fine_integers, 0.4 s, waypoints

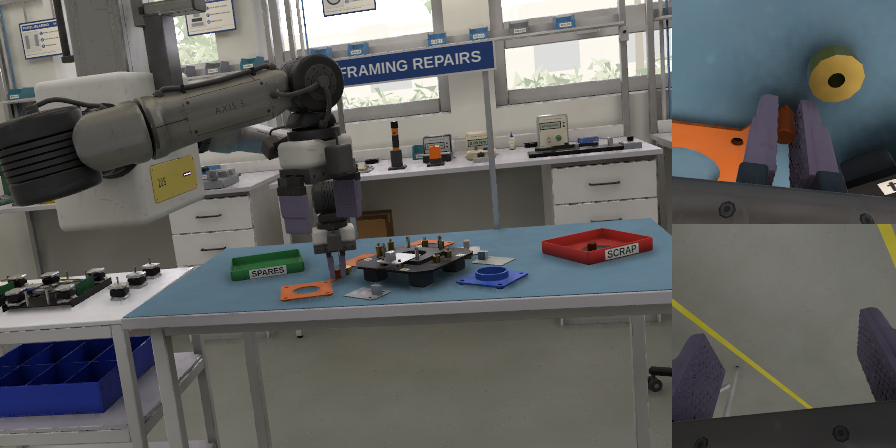R 470 -400 257, 0 0 -100, 47 88 0, 94. L 341 232 20, 0 0 -100, 97 23 0, 12. Base. Camera 679 -1313 412, -20 96 -18, 98 19 -12
47000,-40023,25725,7639,30467,57,9400,34091,23240,2019,19483,24621,-70,1239,0,0,0

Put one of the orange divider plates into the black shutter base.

46999,-40027,25704,7637,30467,57,9400,34721,23035,7589,17143,26352,-128,0,-26,-1,0
